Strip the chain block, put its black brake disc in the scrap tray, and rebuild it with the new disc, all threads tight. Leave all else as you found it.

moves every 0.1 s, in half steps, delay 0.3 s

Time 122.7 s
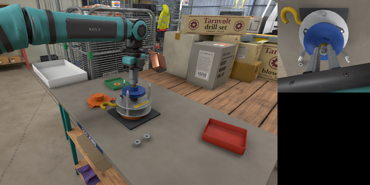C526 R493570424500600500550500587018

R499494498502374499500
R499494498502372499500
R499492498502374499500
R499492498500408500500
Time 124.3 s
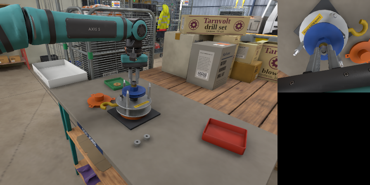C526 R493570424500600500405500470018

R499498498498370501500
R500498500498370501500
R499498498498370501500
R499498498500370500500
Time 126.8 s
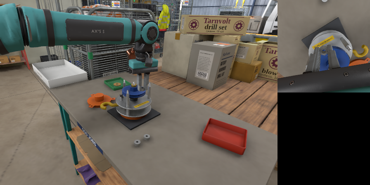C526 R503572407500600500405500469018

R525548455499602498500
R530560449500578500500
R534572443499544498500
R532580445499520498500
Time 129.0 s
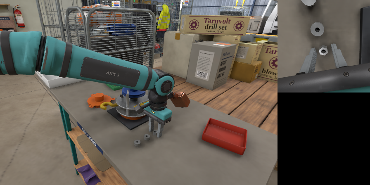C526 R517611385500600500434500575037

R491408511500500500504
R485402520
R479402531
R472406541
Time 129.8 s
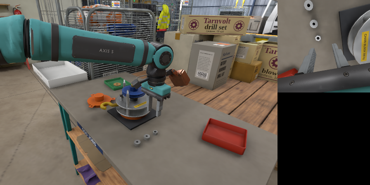C526 R513586390500600500434500575041

R444426586
R441434591
R441446591
R448472578
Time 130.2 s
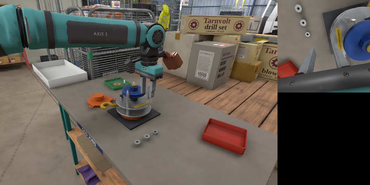C526 R506571402500600500434500575041

R458496561
R474522537
R485534520
R494528505
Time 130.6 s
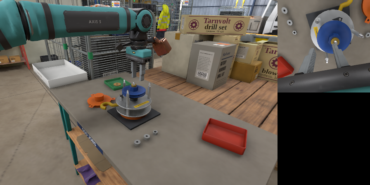C526 R496561418500600499434501575041

hold
R499500498
hold
hold
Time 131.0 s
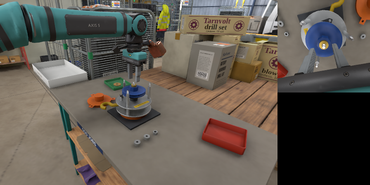C526 R493567424500600500434500575041

R499514498
R499528498
R499534498
R499526498
R499516498
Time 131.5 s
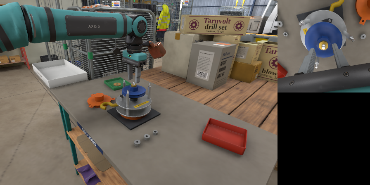C526 R493567424500600500434500575041

hold
hold
hold
R499496498500502500460
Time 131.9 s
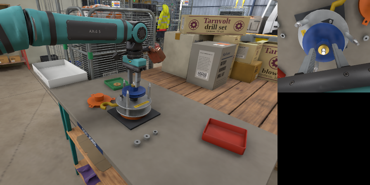C526 R493573424500600500434500575041

hold
R499498498
hold
hold
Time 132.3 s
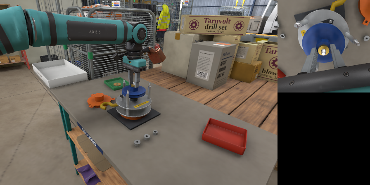C526 R493573424500600500434500575025

hold
R499470498
R500444497
R508436488
R524454475
R547488456
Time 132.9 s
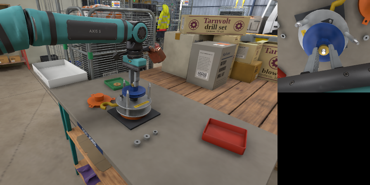C526 R493571424500600500434500576024

R567516439
R579542426
R581556425
R576564429
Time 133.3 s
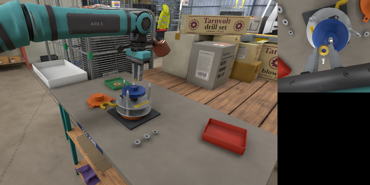C526 R498564419500600500434500576024

R567566436
R558570444
R550572451
R544578459
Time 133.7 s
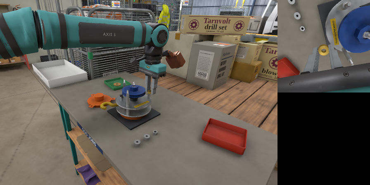C526 R513575406499600500434499576024

R536580465
R528584474
R519586479
R511582488
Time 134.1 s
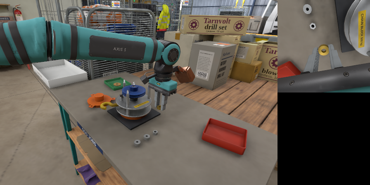C526 R522589397499600500435500576024

R505574493
R500552497
R499532498
R497514500
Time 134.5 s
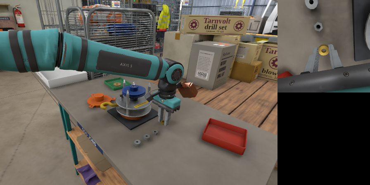C526 R526605393500600500435500576024

hold
hold
R498498501502500499516
hold
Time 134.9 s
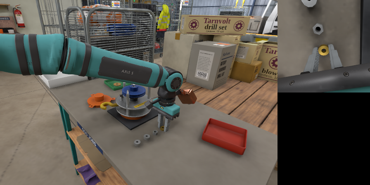C526 R526611393500600500434500576024

R497498500
hold
R497494500500502500500
R498474501500518500500
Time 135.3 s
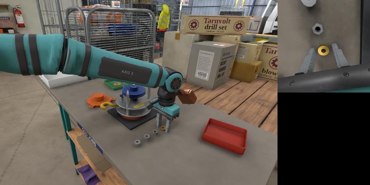C526 R526611393500600500434500576040

R495450504500542500500
R486426509500574500500
R477416516500600500518
R468410527500614500500
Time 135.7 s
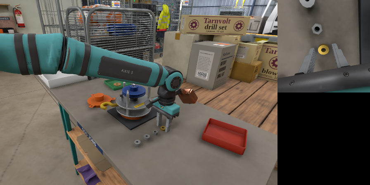C526 R526609393500600500439500580040

R458408537500618500500
R446402548500616500500
R435400557498616501500
R428400563498614501500
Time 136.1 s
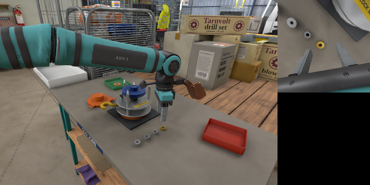C526 R522594397500600501497499600058

R421402568498612501500
R420410569501610502500
R423424567501610502500
R431444560501612502500
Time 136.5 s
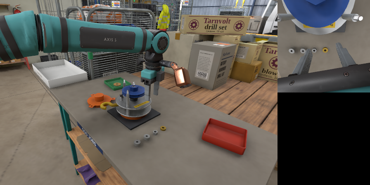C526 R511577407501600500565500576058

R441466551501612502500
R454490538501608502500
R471516524501598502500
R485528513500576503500
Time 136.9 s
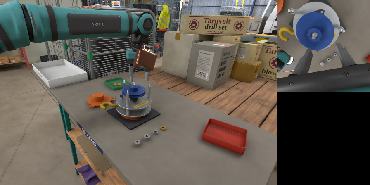C526 R498564419501600500599499515058

R495522504500544503500
hold
hold
hold
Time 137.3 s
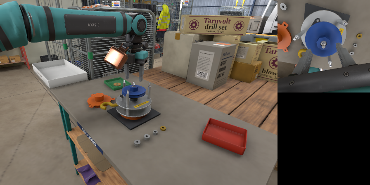C526 R493566424500600500591500458058

hold
R499526498
R499550498
R499560498
R499546498
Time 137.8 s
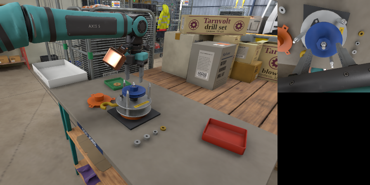C526 R493567424500600500589500455058

R496526498
R496510498502498499470
R499500498502494499500
R499498498500482500500
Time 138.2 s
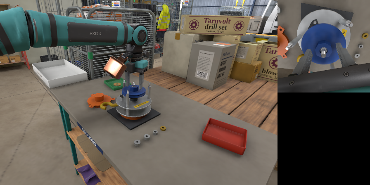C526 R493576424500600500590500455058

R499498498500444500500
R499496498500404500500
R499496498500376500500
R499496498500368500500
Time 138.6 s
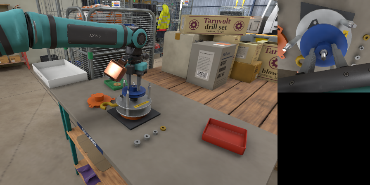C526 R493578424500600500591500459038

R499496498500368500500
R499496498500370500500
R499496498500370500500
R499496498500370500500
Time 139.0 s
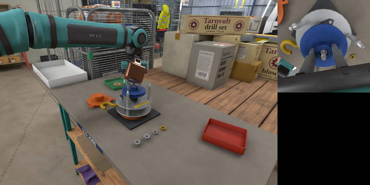C526 R493578424500600500596500526038

R499496498502370499500
R499496498502370499500
R499496498502370499500
R499496498502370499500
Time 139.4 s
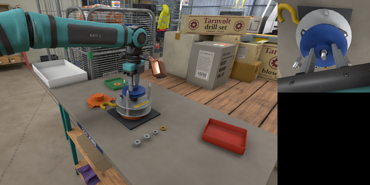C526 R493577424500600500545500589038

R499496498502370499500
R499496498502370499500
R499496498502370499500
R499496498502370499500
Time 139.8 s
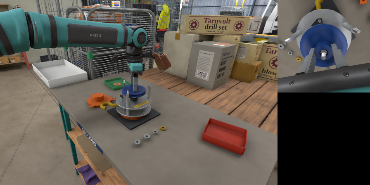C526 R493577424500600500464500593038

R499496498502370499500
R499496498502370499500
R499496498500370500500
R499496498500370500500
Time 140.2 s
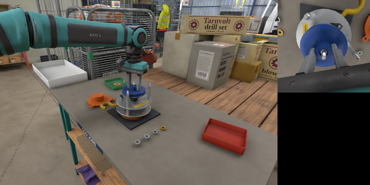C526 R493577424500600500407500536038

R499496498500370500500
R499496498500370500500
R499496498500370500500
R499496498500370500500
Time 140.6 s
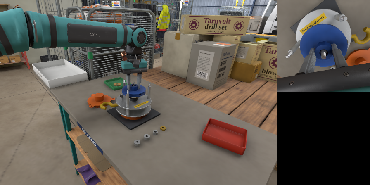C526 R493577424500600500411500455038

R499496498500370500500
R499496498500370500500
R499496498500372500500
R499496498500404500500
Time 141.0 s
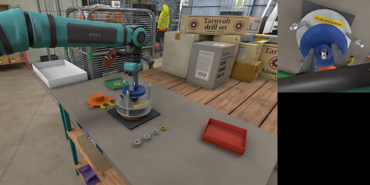C526 R493577424500600500473500404038

R499496498500448500500
hold
hold
hold
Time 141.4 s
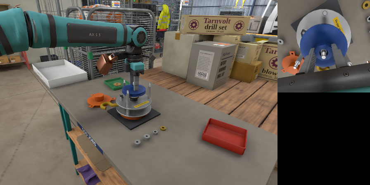C526 R493576424500600500549500413038

R499498498500510500513
R499498498500528500500
R499498498500564500500
R499498498500598500500
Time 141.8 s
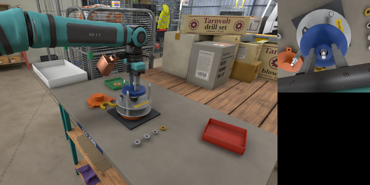C526 R493576424500600500555500416038

R499498498500620500500
R499496498501626502500
R499496498501628502500
R499498498500628500500
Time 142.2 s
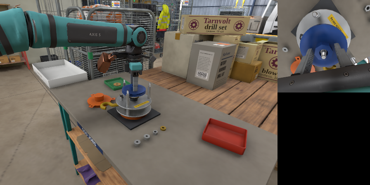C526 R493576424500600500514500401051

R499498498500628500500
R497498500502628499500
R499496498502628499500
R499498498502628499500
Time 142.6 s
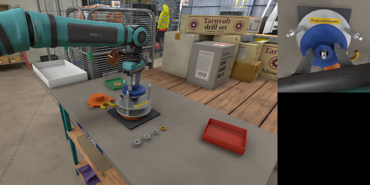C526 R493576424500600500437499422051

R499498498500626500500
R499498498500626500500
R497498500500628500500
R499498498502628499500
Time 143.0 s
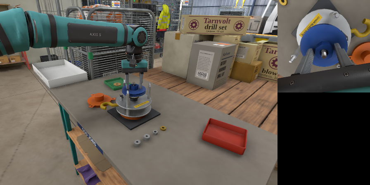C526 R493576424500600500400500493051

R499498498499628498500
R497496497499626498500
R497498500500626500500
R497498500500628500500
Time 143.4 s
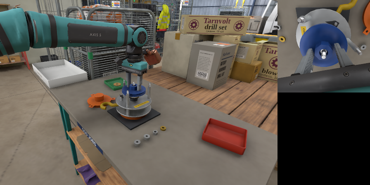C526 R493577424500600501426499567051

R499498498500628500500
R499498498500628500500
R499496498500626500500
R499496498500628500500
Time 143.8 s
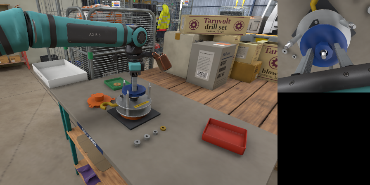C526 R493576424500600501498499600051

R500498500498628501500
R499498498498628501500
R499498498498626501500
R499498498500626500500
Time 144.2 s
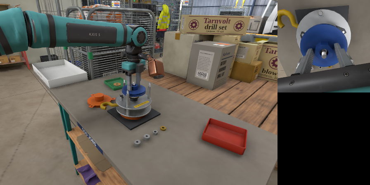C526 R493576424500600501572499570051

R499498498500600500500
R499498498500558500478
R499496498500514500500
R499498498501484502500
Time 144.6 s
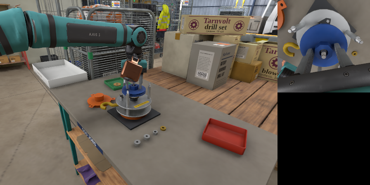C526 R493576424501600500600499497051

R499496498500450500500
R499496498500412500500
R499496498500384500500
R499496498500374500500
